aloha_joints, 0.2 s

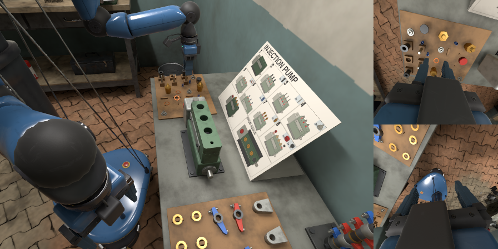R joints 30 -8 121 0 -113 0, 332 -360 182, 0 0 -100, -50 -87 0, 94. L joints 10 2 99 0 -101 4, 445 277 119, 0 -1 -100, 23 -97 1, 36. Torso joints 795. Base. Camera 476 -474 590, -2 67 -74, 100 7 3
[0.171, 0.039, 1.722, 0.008, -1.760, 0.066, 0.38, 0.521, -0.145, 2.117, 0.002, -1.973, 0.003, 1.00, 0.795, 0.000, 0.000, 0.000]

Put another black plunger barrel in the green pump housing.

[0.304, 0.039, 1.671, 0.000, -1.707, -0.068, 0.38, 0.521, -0.145, 2.117, 0.001, -1.973, 0.003, 1.00, 0.795, 0.000, 0.000, 0.000]
